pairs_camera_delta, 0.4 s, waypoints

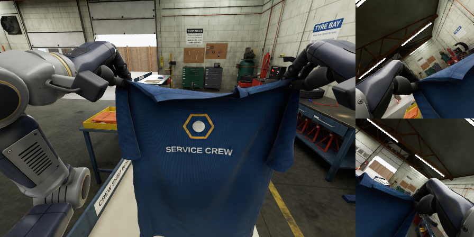R 236 -76 326, -5 21 98, -6 -98 21, 0, tips 14 43 124, 22 50 126, 4 49 126, -13 47 122, -28 49 109. L -125 -90 358, 21 22 95, -17 97 -19, 0, tips 15 -43 124, 21 -52 126, 3 -50 126, -12 -47 122, -28 -49 110. Base. Head 6 23. Camera 740, 0 -92 -39

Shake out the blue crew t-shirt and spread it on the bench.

R: position x=+0 y=+0 z=+0 rotation rx=+0.0 ry=+0.0 rz=-0.1 thumb thumb_x=+6 thumb_y=+36 thumb_z=-21 index index_x=-3 index_y=-23 index_z=-11 middle middle_x=+1 middle_y=-13 middle_z=-8 ring ring_x=+0 ring_y=+0 ring_z=+0 little little_x=+0 little_y=+1 little_z=+0 | L: position x=+0 y=+0 z=+0 thumb thumb_x=+5 thumb_y=-37 thumb_z=-22 index index_x=-3 index_y=+25 index_z=-12 middle middle_x=+2 middle_y=+12 middle_z=-6 ring ring_x=+0 ring_y=-1 ring_z=+0 little little_x=+0 little_y=+0 little_z=+0 | base forward=+0 left=+0 turn_left=+0.0
